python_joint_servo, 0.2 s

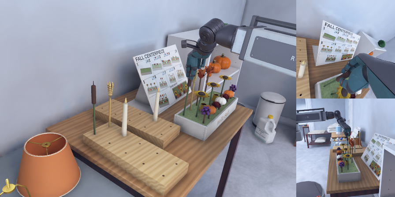R joints 36 93 16 -25 -64 45, 493 -396 252, 0 0 -100, 26 -97 0, 11, tips 16 35 122, 24 63 122, 6 61 123, -9 30 74, -18 31 66. Torso joints 689. Base. Camera 509 574 579, 14 -89 -42, -98 -19 9
arm.servo_j([0.628, 1.615, 0.016, -0.438, -1.123, 0.777])
arm.gripper.move(0.011)
arm.move_thumb(0.016, 0.035, 0.122)
arm.move_index(0.024, 0.063, 0.122)
arm.move_middle(0.006, 0.061, 0.123)
arm.move_ring(-0.009, 0.030, 0.074)
arm.move_little(-0.018, 0.031, 0.066)
torso.move(0.689)
base.move(0.000, 0.000, 0.000)

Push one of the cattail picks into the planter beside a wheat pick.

arm.servo_j([0.627, 1.596, 0.016, -0.441, -1.106, 0.787])
arm.gripper.move(0.000)
arm.move_thumb(0.015, 0.038, 0.121)
arm.move_middle(0.006, 0.058, 0.122)
arm.move_ring(-0.009, 0.030, 0.073)
arm.move_little(-0.017, 0.031, 0.067)
